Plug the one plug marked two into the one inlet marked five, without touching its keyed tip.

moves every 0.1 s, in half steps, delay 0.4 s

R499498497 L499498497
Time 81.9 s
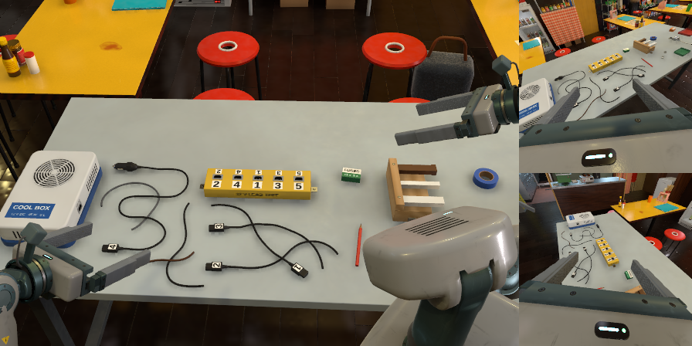C544 R570676471422550537550514586128e678704427 L429692409545548575586498449128e409723304

hold
R496498499
R489500505
R479502513499500497500
R470504519e486478534
R460506523498500496500e484476545
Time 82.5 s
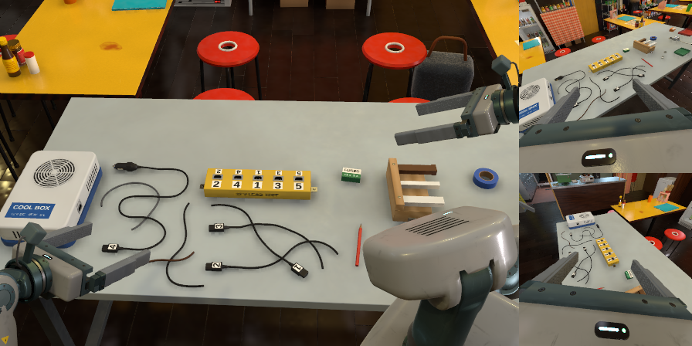C544 R570676471422550537550514586128e678704427 L429692409545548575586498449128e409723304

R450508527499500494500e477468555
R441512530499500494500e474466560
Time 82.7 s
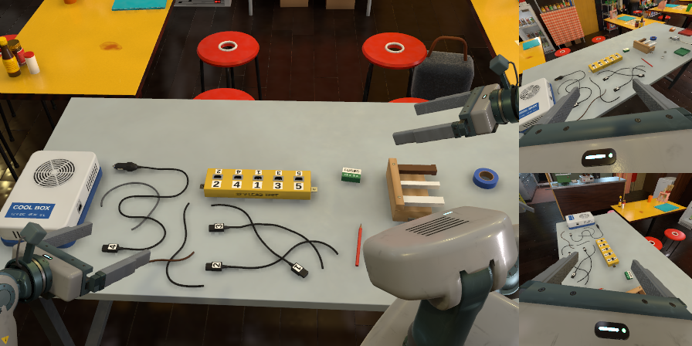C544 R569676471422550537550514586128e678704428 L429692409545548575586498449128e409723304

R430516532499498494500e468460565
R421522531500498493500e462458571
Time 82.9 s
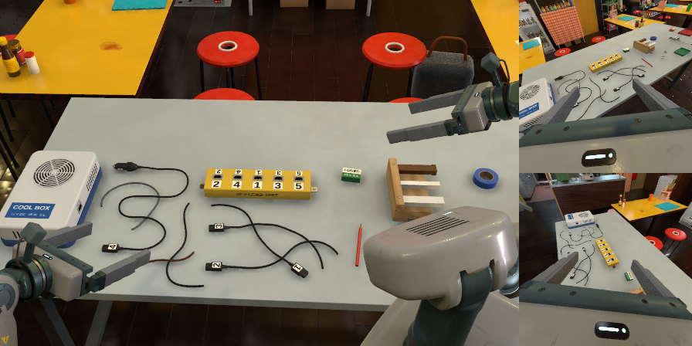C544 R566677474422551537550514586128e677702431 L429692409545548575586498449128e409723304

R412528530501498491500e451456578
R403532526501498491500
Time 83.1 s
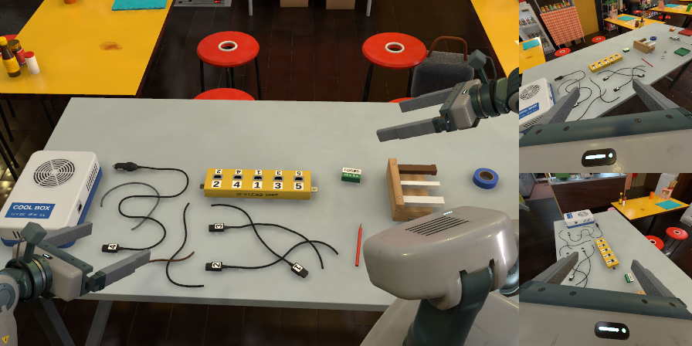C544 R561678476423553536550513586128e675699435 L429692409545548575586498449128e409723304

R396538521503496492500
R389544514503494492500
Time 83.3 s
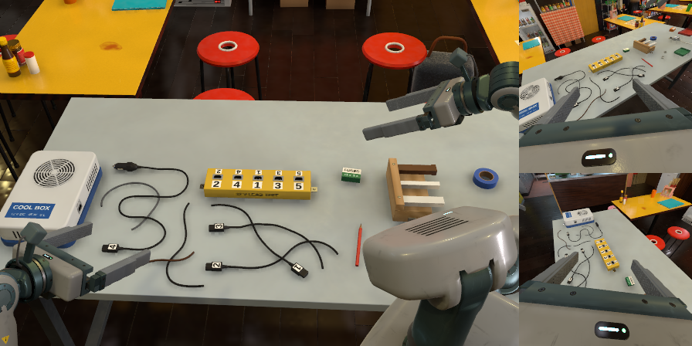C544 R554680480424554536549513586128e672696441 L429692409545548575586498449128e409723304

R385552506503492492500
R381558497503490492500
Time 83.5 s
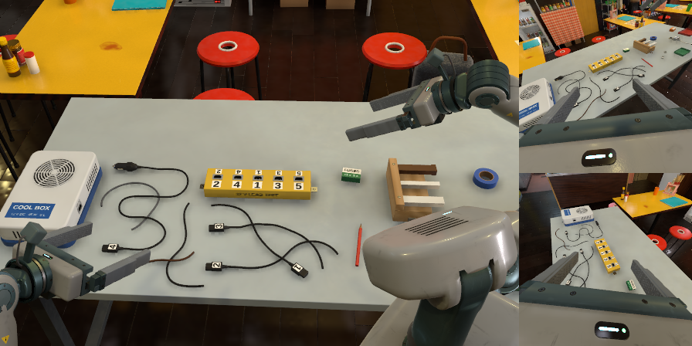C544 R546683483425557535549511586128e668692448 L429692409545548575586498449128e409723304

R381564487503488492500
R380570477505486493500
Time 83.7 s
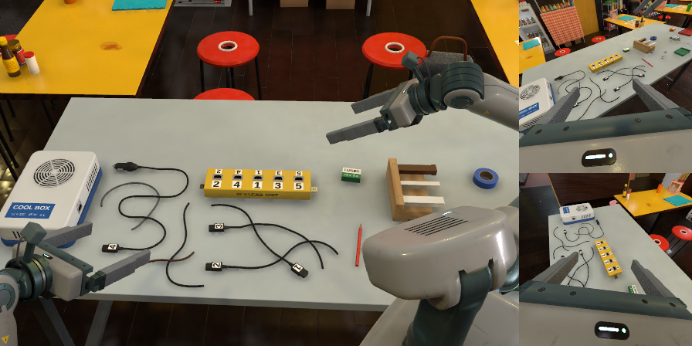C544 R536686485427559534548510587128e662687455 L429692409545548575586498449128e409723304

R383574466505486493500e393472568
R388578455505484493500e390472563
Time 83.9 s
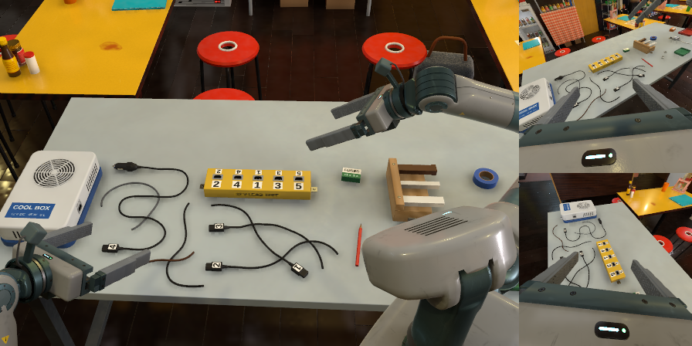C544 R525691485427560533546508588128e655683463 L429692409545548575586498449128e409723304

R395578445505482493500e387474556
R403582436505480493500e389484550
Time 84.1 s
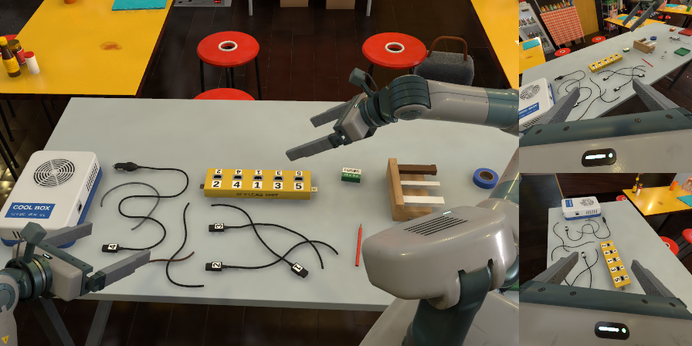C544 R514698484428562530543506590128e647680470 L429692409545548575586498449128e409723304

R411582432503480495500e389490543
R421582427501478496500e394494534 L502498497
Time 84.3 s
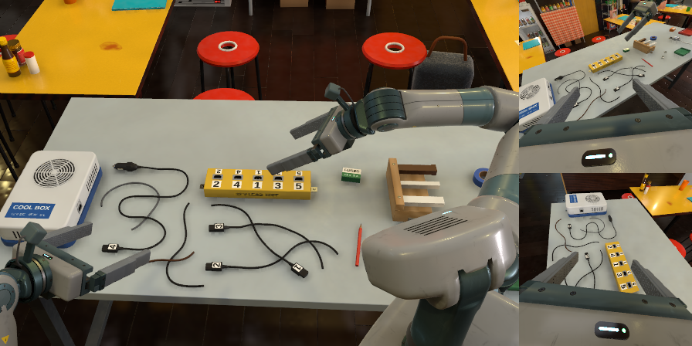C544 R503705481428563528539504592128e637677476 L429692409545548575586498449128e408723304

R431578424501478496500e400494529
R441572423501480496500e404498524
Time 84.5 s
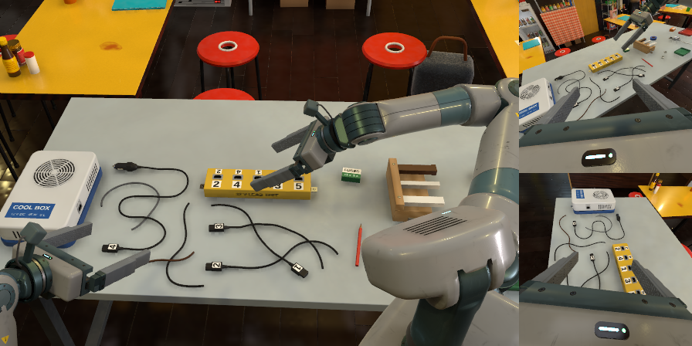C544 R494713476428565524533502594128e627675481 L429692409545548575586498449128e409723304

R453568424501480496500e408500517
R461562430499482497500e419504512
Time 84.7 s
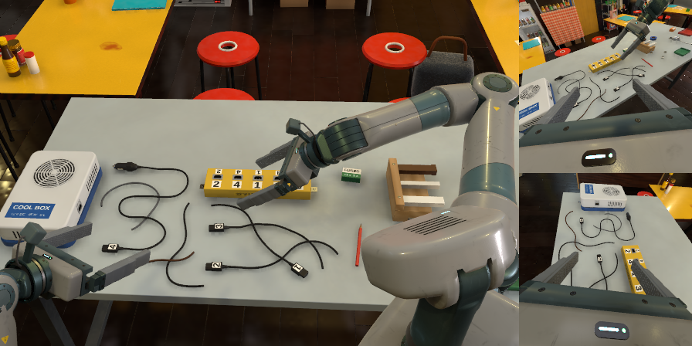C544 R486720470428566520527500596128e617674485 L429692409545548575586498449128e409723303

R469554435499484497500e428504509
R476546443499486497500e439506507
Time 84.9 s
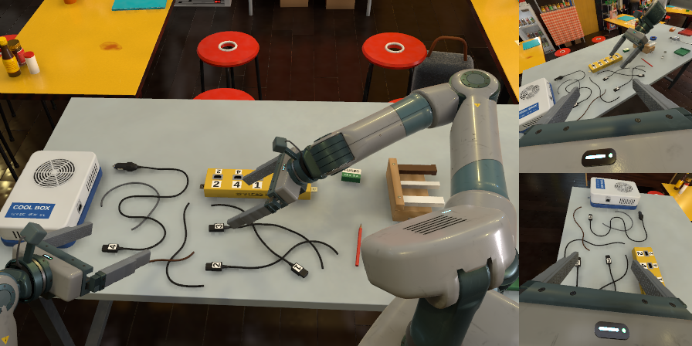C544 R479728463427567515520500598128e607673488 L429692409545548575586498449128e409723303

R482538452499488497500e451506505
R488528460498490499500e460502502
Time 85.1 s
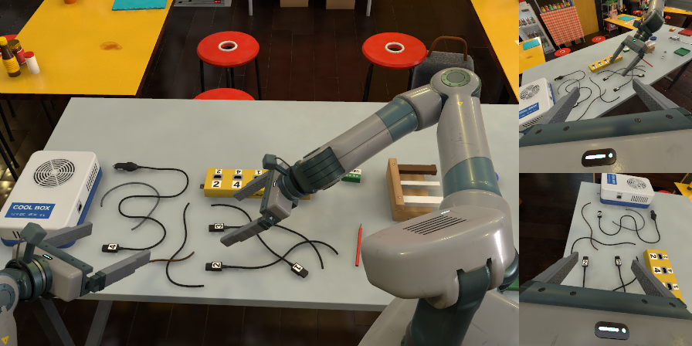C544 R475734457428568511515499599128e599673489 L429692409545548575586498449128e409723303

R493518471498492499500
R497508483
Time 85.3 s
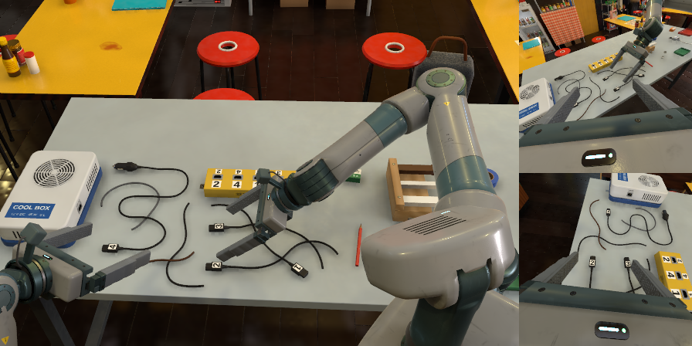C544 R472739451428569508510499600128e592673490 L429692409545548575586498449128e409723303

R500504493
hold
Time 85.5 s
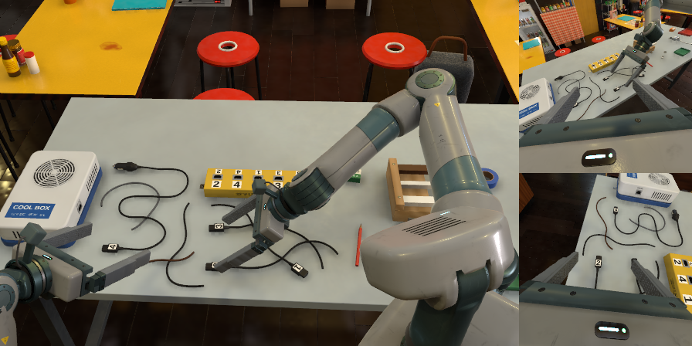C544 R471743447428569505506499600128e587674491 L429692409545548575586498449128e408723303

hold
hold
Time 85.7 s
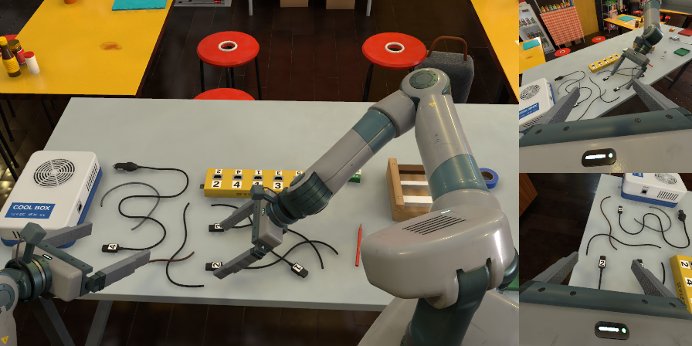C544 R470744445428569503504500600128e585674491 L429692409545548575586498449128e409723303

hold
R502498497
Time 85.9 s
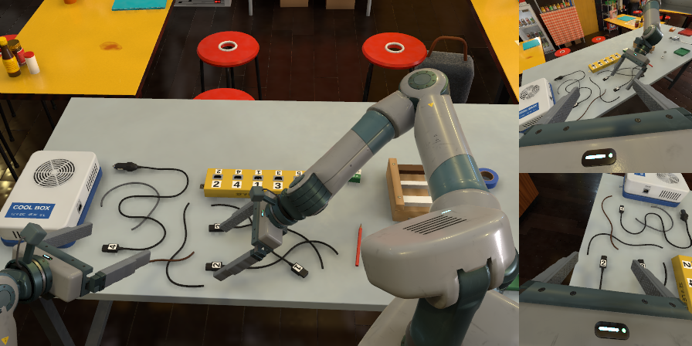C544 R470745444428570502503500600128e584674491 L429692409545548575586498449128e409723303

R502496497
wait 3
R498504496500500500460
R493512495500500500460
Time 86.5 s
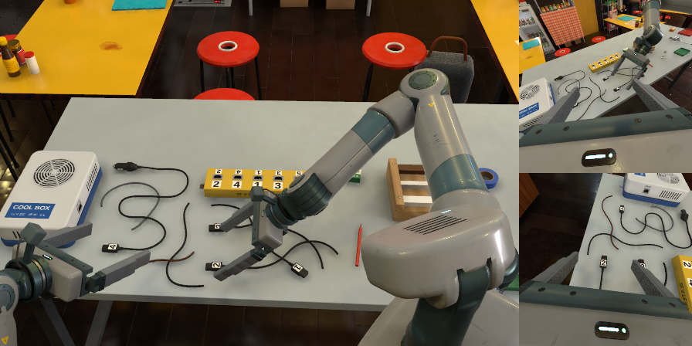C544 R470745444428570502503500600128e584674491 L429692409545548575586498449128e409723303

R489522498500500500460
R487526498502500501460
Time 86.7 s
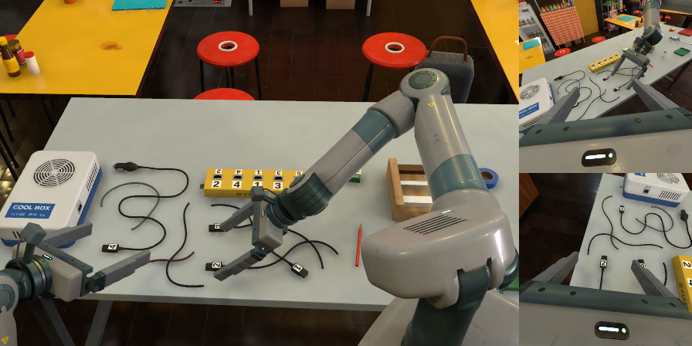C544 R470745444428570502503500600128e584674491 L429692409545548575586498449128e409723303

R489528498502500501460
R492528497500500500477
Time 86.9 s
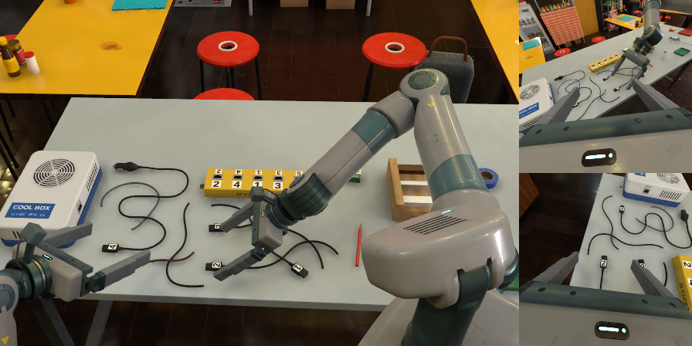C544 R470745444428570502503500600111e584674491 L429692409545548575586498449128e409723303

R494526498e487516501
R497522498e488516499
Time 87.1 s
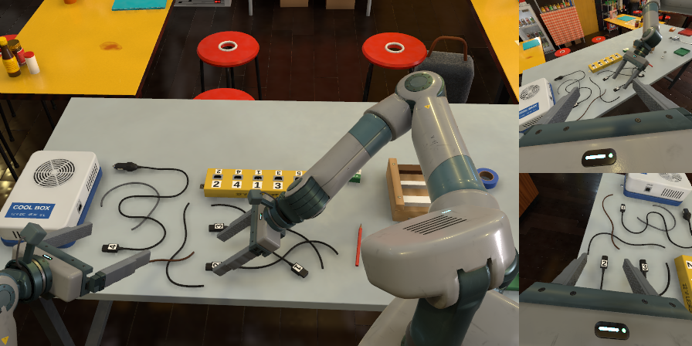C544 R469747444428570502503500600073e583676491 L429692409545548575586498449128e409723303

R497520498e490514500
R499518497e492512502
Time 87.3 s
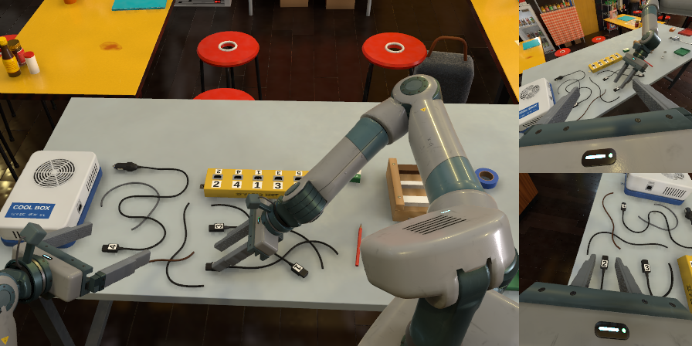C544 R468750444428569502503500600035e581678491 L429692409545548575586498449128e409723303

R501514498e491508499
R501510498
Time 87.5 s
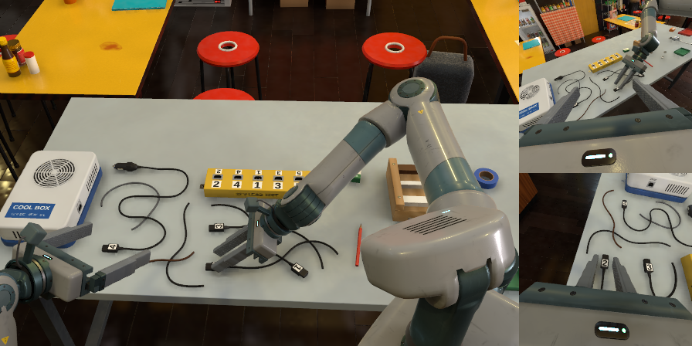C544 R467753444428570502503500600035e580680491 L429692409545548575586498449128e409723303

hold
R500500500
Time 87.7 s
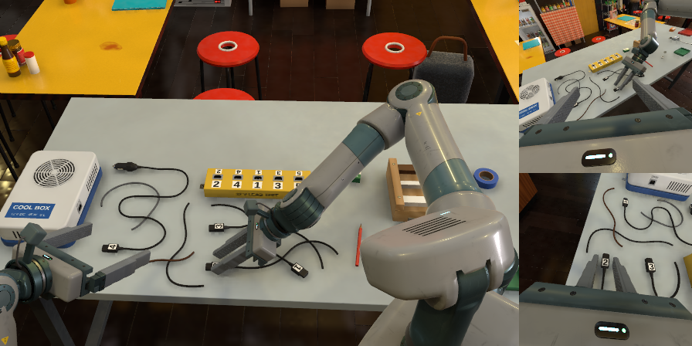C544 R467755443428570502503500600035e579681491 L429692409545548575586498449128e408723303

hold
R501498498502500501486
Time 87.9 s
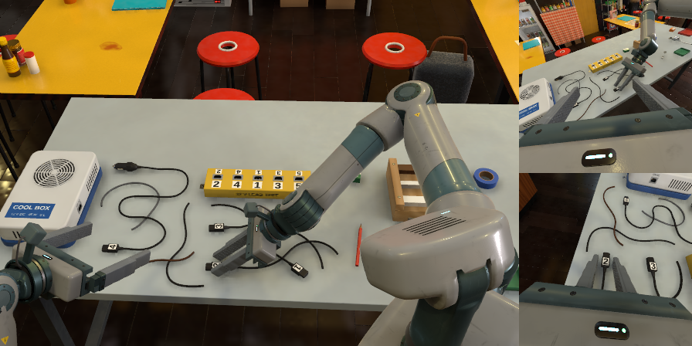C544 R467756443428570502503500600035e579682491 L429692409545548575586498449128e409723303

hold
hold
